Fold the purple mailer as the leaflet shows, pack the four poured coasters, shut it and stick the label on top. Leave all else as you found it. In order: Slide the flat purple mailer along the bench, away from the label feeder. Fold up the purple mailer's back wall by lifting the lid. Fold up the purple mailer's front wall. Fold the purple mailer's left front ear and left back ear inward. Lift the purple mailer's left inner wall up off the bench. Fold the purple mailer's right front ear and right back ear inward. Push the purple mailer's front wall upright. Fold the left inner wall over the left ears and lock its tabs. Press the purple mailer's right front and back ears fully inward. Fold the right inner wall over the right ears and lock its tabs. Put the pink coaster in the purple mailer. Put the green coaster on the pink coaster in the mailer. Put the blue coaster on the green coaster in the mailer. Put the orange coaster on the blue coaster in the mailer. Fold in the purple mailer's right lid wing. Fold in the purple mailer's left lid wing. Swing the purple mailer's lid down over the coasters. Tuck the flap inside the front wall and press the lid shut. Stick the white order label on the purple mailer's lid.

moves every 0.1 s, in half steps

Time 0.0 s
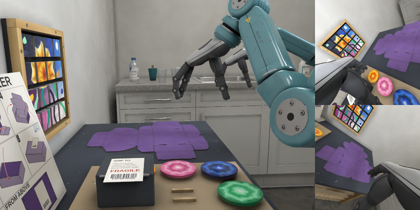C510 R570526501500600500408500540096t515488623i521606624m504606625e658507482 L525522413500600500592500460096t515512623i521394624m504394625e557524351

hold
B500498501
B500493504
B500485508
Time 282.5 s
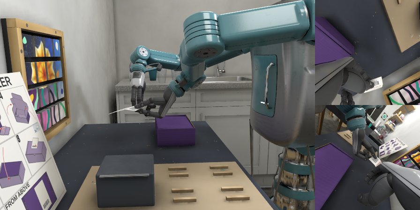C510 R479546509499600500484500401038t515520624i521573625m504573625e543507563 L482543474401501489500401486000t515459624i517449625m506455563e526488416

L565504487480470500500e515556537
L556500487481474502500e517558532
L536498492488484503500e511536519
Le504514509
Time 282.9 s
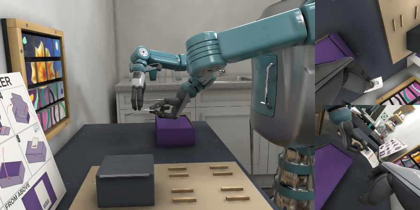C510 R479547509500600500484500401038t515520624i521573625m504573625e543507563 L494543471404498472502400498000t515459624i517449625m506455563e529498422

L499498498498498501500
hold
L500500500
B497494503
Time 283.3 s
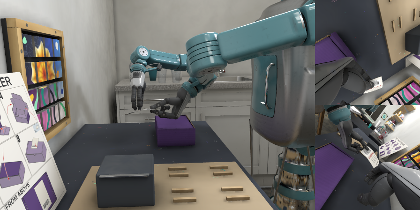C510 R479546509499600500484500401038t515520624i521573625m504573625e543507563 L494543471404498471503400499000t515459624i517449625m506455563e529498422

B492484507
B486473512
B481463517
B477455521
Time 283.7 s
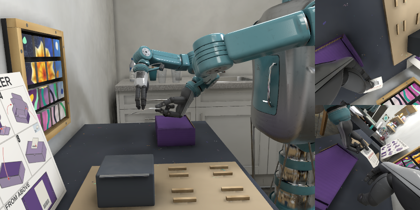C510 R483547515500600501488501401038t515520624i521573625m504573625e545507571 L500543477405498468503400499000t515459624i517449625m506455563e536498430

B474449524
B472445525
B472443526
B472444526
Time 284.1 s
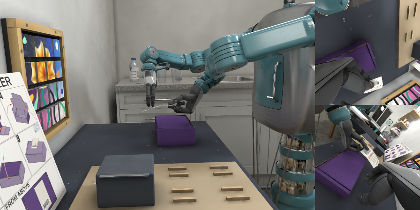C510 R492546528499600500495500400038t515520624i521573625m504573625e550507589 L512543492408498461503400499000t515459624i517449625m506455563e551498447

B473447524
B476453522
B480460519
B484469515
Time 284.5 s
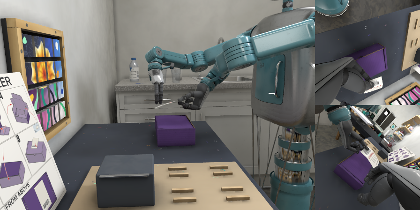C510 R500546540499600500502500400038t515520624i521573625m504573625e553507605 L521543506411498455503400500000t515459624i517449625m506455563e564498464

B489479510
B495490504
hold
hold
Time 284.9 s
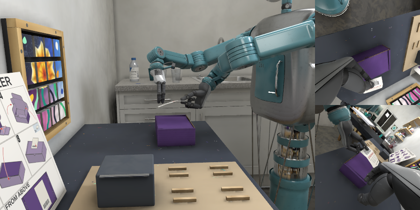C510 R501546544499600500504500400038t515520624i521573625m504573625e553507610 L523543510412498453503400500000t515459624i517449625m506455563e567498469

hold
hold
hold
hold
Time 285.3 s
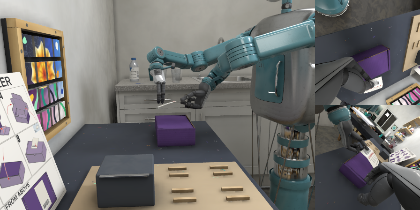C510 R501547544499600500504500400038t515520624i521573625m504573625e553507609 L523543509412498453503400500000t515459624i517449625m506455563e567498468

L495508498509500487500e506518484
R500500496 L490516498517498474500e506522471
R500502467 L489520494520498468500e502506472
R498504435 L489520496520498466500
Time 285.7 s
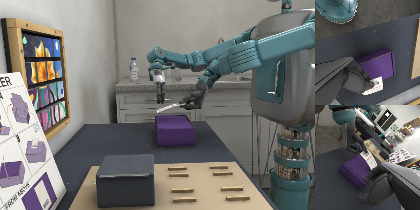C510 R501547541500600500504500400038t515520624i521573625m504573625e553507608 L522547509413516453488401490000t515459624i517449625m506455563e568501464

R499504408 L492518497515500466500
R499506394500502500500 L498520496510500469500
R498506388 L502520499504500471500
R498508393 L503518501501500475500
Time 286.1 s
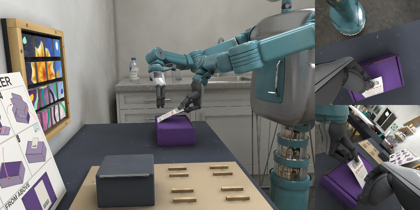C510 R501548520500600501503501400038t515520624i521573625m504573625e549506591 L521552508420538454466408482000t515459624i517449625m506455563e568501462

R498522417 L501510502499500485500
R499538447
R500544476 L500500500500500500500
R501540493
